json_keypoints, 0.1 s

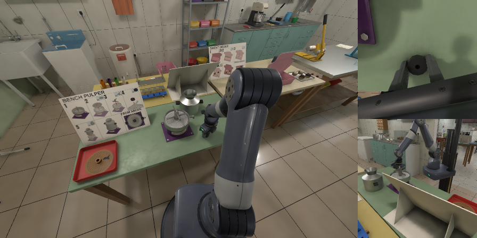R 476 -1 14, 2 0 -100, 66 -75 1, 34. Camera 19 157 675, 66 3 -75, 5 -100 0
{"arm": {"points": [474.0, -1.4, 133.6, 458.2, 18.9, 13.3, 493.9, -21.5, 13.9]}}

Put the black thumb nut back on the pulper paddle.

{"arm": {"points": [474.0, -1.1, 146.9, 462.0, 14.6, 26.6, 490.0, -16.6, 27.1]}}
